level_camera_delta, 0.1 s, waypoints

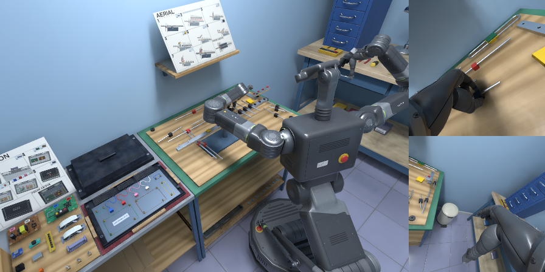R 716 614 1175, -2 99 10, -18 -10 98, 96, tips 15 -12 123, 21 106 124, 4 106 125, -13 107 122, -28 104 102. L 119 907 1296, 0 100 0, 62 0 -79, 4, tips 15 -33 124, 16 -61 125, 7 -44 69, -10 -40 61, -21 -40 55. Base. Camera 1739, -4 66 75, 100 6 0

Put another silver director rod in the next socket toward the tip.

R500500501500501500500t500500500i500500500r500500500l500500500 L501486500500500500496t501487496i502511496m500500498r500500498l501499499 B500500500
